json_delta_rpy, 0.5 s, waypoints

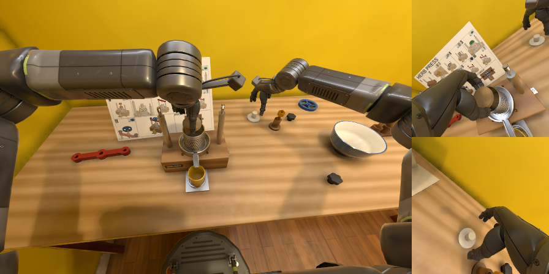R 626 -288 82, 0 0 -100, 100 7 0, 85, tips 14 -3 125, 24 97 125, 7 97 125, -10 40 66, -22 39 60. L 432 6 186, 0 0 -100, -100 -6 0, 49, tips 14 -12 125, 24 -76 125, 7 -77 125, -10 -43 56, -22 -42 50. Base. Head -5 45. Camera 106 -8 488, 65 -6 -76, -8 -100 0

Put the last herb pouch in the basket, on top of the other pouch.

{"right": {"position": {"x": -0.6, "y": 0.2, "z": -0.7}, "rotation": {"roll": -0.1, "pitch": 0.0, "yaw": 0.0}, "thumb": {"thumb_x": 0.1, "thumb_y": 0.1, "thumb_z": 0.0}, "index": {"index_x": -0.1, "index_y": 0.5, "index_z": 0.0}, "middle": {"middle_x": -0.1, "middle_y": -0.5, "middle_z": 0.0}, "ring": {"ring_x": -0.1, "ring_y": 0.0, "ring_z": -0.1}, "little": {"little_x": 0.2, "little_y": -0.1, "little_z": 0.0}}, "left": {"position": {"x": -0.4, "y": 0.1, "z": -13.3}, "rotation": {"roll": 0.1, "pitch": 0.1, "yaw": 0.2}, "grip": 0.36, "thumb": {"thumb_x": 2.0, "thumb_y": -10.0, "thumb_z": -1.0}, "index": {"index_x": -0.5, "index_y": 4.4, "index_z": -0.8}, "middle": {"middle_x": -0.2, "middle_y": 3.8, "middle_z": -0.8}, "ring": {"ring_x": -0.4, "ring_y": 0.5, "ring_z": -0.3}, "little": {"little_x": 0.4, "little_y": 0.0, "little_z": -0.1}}, "base": {"forward": -0.1, "left": -0.1, "turn_left": 0.0}, "head": {"pan": -0.1, "tilt": 0.0}}
